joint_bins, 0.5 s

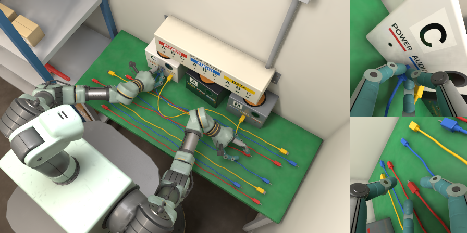R joints 21 -8 -18 64 -17 -116 -45, 500 -250 46, 17 -80 -57, -12 56 -82, 45, tips 0 -30 147, 26 15 146, -26 15 146. L joints 19 35 -54 91 -10 -52 -88, 569 240 55, 87 2 -50, 50 1 87, 2, tips 0 3 143, 14 -5 146, -9 -5 146. Torso joints 485. Base. Camera 60 -323 1372, 27 26 -93, 63 -77 -3

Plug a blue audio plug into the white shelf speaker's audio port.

137 132 126 103 127 142 135 61 128 133 128 124 126 127 133 126 128 125 130 129 134 130 124 128 7 129 139 134 150 118 142 106 117 144 128 128 128 128
